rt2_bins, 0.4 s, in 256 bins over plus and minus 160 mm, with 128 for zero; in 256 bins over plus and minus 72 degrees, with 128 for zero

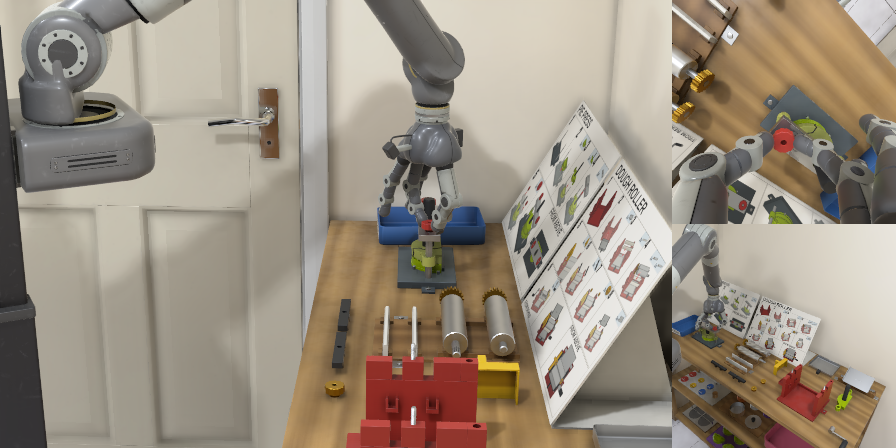R 665 -12 927, 0 0 -100, -15 99 0, 21, tips 0 -24 175, 30 94 176, 0 21 178, -30 95 176. Base. Camera -260 -1647 1551, 39 86 -32, 91 -41 0

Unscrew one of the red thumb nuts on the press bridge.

0 128 128 127 128 128 211 244 128 128 128 128 128 128 128 128 128 128 128 128 128 128 128
